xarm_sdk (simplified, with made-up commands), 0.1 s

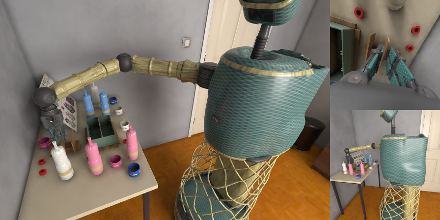R 861 -395 129, 0 1 -100, 100 -9 0, 18. Base. Camera 743 433 737, -44 -72 -54, -87 49 5
arm.set_servo_cartesian([860.7, -394.9, 128.6, 179.9, -0.5, 85.0])
arm.set_gripper_position(136)
base.move(0.0, 0.0, 0.0)

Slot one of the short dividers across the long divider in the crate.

arm.set_servo_cartesian([861.4, -395.1, 108.0, 179.8, -0.5, 85.0])
arm.set_gripper_position(137)
